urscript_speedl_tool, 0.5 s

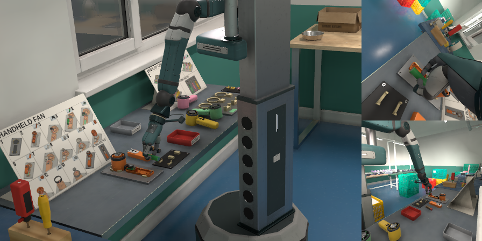R -173 884 1842, -12 99 5, -50 -2 -86, 6, tips 19 32 106, 18 60 108, 6 45 63. Base. Camera 939, -2 37 93, 100 6 0

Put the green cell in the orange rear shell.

speedl(in_tool([-0.012, 0.080, 0.035, -0.01, -0.01, -0.02]), a=5)
rq_move(255)
set_thumb([0.000, 0.000, 0.000])
set_index([0.000, 0.000, 0.000])
set_middle([0.000, 0.000, 0.000])
set_base([0.000, 0.000, 0.000])
